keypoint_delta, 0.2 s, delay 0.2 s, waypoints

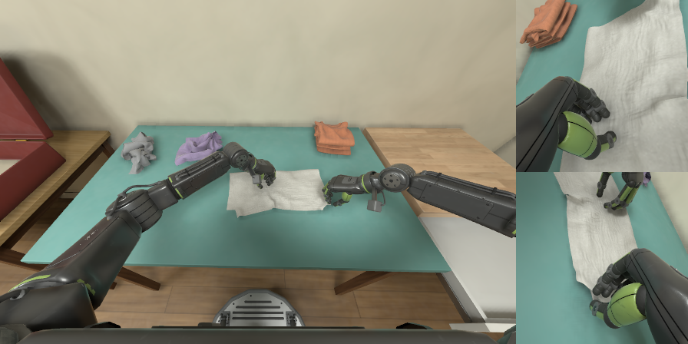R 269 538 339, 1 100 0, -80 1 60, 8, tips 15 34 124, 20 54 124, 4 60 125, -13 61 122, -27 63 109. L 27 555 434, 0 100 -1, -87 -1 -50, 21, tips 16 -29 124, 21 -63 125, 4 -66 125, -13 -66 121, -28 -68 109. Base. Head 0 48. Camera 1370, 0 74 67, 100 0 0

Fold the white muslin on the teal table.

R501499500507500494489499508t500492500i501513501m500508500r500507500l500508500 L499502499494499497507499505t499506501i500492500m499495500r500496500l500496500 B500500500 E501500
